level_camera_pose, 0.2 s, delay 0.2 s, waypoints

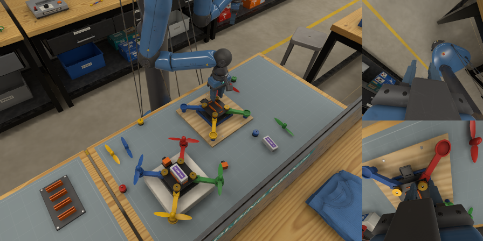R 169 837 813, 0 100 0, 85 0 52, 33. L 326 810 1458, 0 100 0, -20 0 -98, 33. Base. Camera 1720, 0 78 62, 100 0 0
R542709453500600500585500552033 L582703614500600500480500402033 B500500500

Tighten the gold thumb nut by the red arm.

R542709453500600500585500552015 L582703615
